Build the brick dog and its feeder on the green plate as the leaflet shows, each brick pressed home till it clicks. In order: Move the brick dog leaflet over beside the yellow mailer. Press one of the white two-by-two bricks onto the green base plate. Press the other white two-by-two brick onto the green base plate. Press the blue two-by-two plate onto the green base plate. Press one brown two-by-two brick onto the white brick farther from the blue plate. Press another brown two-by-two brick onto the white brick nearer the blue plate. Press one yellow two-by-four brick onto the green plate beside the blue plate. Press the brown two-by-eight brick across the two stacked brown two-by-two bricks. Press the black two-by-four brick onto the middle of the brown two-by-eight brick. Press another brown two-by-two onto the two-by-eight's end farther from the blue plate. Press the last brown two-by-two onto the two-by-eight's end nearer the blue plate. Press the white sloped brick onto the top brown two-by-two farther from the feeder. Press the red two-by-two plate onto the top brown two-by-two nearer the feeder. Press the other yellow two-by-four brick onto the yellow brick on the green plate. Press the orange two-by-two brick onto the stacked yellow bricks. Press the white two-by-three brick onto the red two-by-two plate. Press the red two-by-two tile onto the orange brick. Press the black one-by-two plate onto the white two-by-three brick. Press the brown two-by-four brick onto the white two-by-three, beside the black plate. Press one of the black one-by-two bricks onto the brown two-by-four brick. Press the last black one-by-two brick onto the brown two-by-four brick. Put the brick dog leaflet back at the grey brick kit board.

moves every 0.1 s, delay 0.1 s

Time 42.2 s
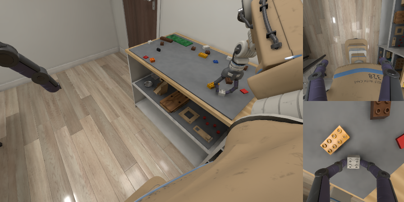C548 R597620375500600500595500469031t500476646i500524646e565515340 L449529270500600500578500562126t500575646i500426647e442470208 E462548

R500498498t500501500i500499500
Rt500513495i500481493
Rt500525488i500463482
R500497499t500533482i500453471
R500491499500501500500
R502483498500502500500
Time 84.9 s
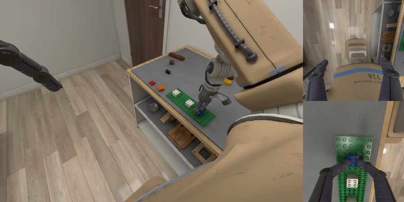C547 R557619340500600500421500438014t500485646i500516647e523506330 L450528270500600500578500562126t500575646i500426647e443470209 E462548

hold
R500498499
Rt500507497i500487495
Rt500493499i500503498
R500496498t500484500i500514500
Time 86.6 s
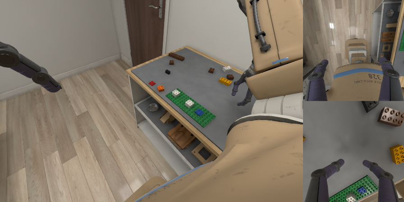C547 R607609352499600499510499401047t500468646i500532646e566509338 L449529270500600500578500562126t500575646i500426647e442470208 E462548

R559501513501467500500
R558501513501467500500
R553502512501470499500
R547502511501474499500
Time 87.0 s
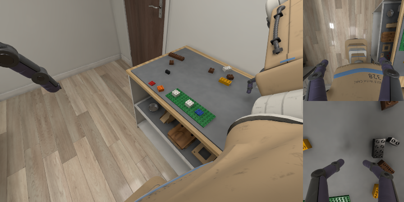C548 R629610357499600498550499414047t500468646i500532646e584517334 L449529270500600500578500562126t500575646i500426647e442470208 E462548

R534500508502481500500
R521499505502488500500
R510499503501494499500
hold
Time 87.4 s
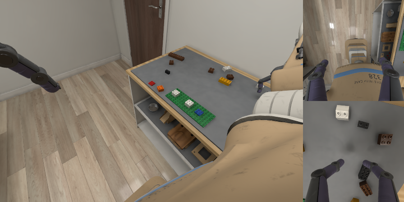C547 R645612361499600499575500433047t500468646i500532646e603529324 L449529270500600500578500562126t500575646i500426647e441470208 E462548

hold
R499498498501500500500
R499498498
hold
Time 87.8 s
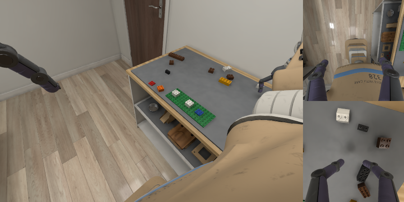C548 R645612362500600499575500434047t500468646i500532646e604529324 L449529270500600500578500562126t500575646i500426647e442470208 E462548

hold
hold
hold
R498498498
hold
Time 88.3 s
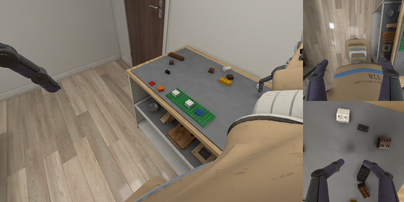C547 R645612362500600499575500434047t500468646i500532646e604529324 L449529270500600500578500562126t500575646i500426647e442470208 E462548

hold
R499498497
hold
B497498500
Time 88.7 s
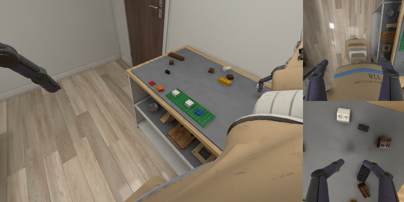C547 R645611362500600499575500434047t500468646i500532646e603529324 L449529270500600500578500562126t500575646i500426647e442470208 E462548

B490492499
B481484499
B474478498
B468474498
